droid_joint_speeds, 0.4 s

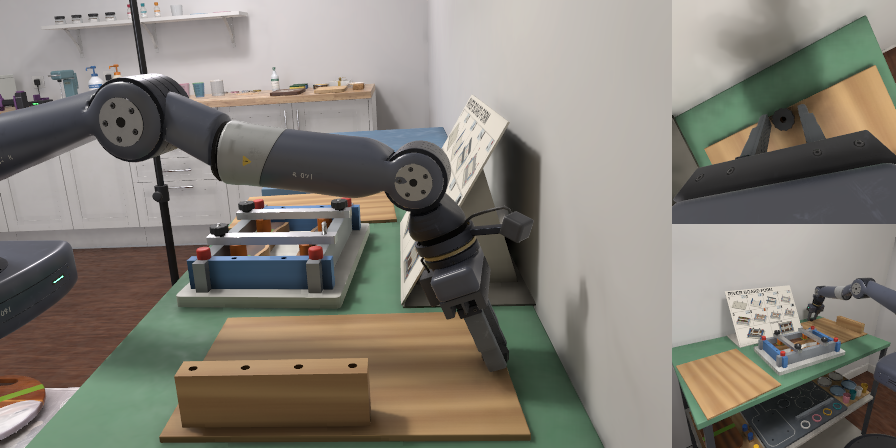R joints 4 87 11 -1 60 2, 835 -55 26, 38 -4 -93, -9 -100 0, 41. Torso joints 509. Base. Camera 788 -716 379, -19 94 -28, 98 17 -7

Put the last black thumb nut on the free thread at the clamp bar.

[0.00, 0.00, 0.00, 0.00, 0.00, 0.00, 0.99, 0.000, 0.000, 0.000, 0.000]
